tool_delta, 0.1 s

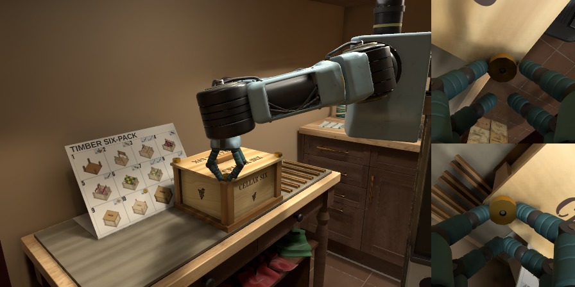R 22 336 1216, -9 100 0, 4 0 -100, 20, tips 18 -18 130, 19 18 131, -19 5 126, -19 -5 126. L 20 336 847, -1 100 -8, 98 0 -20, 29, tips 19 23 130, 19 -22 131, -19 -14 127, -19 12 127. Base. Camera 533, -1 27 96, 100 3 0

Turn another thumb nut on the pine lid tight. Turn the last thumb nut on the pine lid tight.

R500500500500500501485t501522491i498466480m500480488r500520488 L500502499499500488506t499502501i500496500m500489503r500513503 B500500500
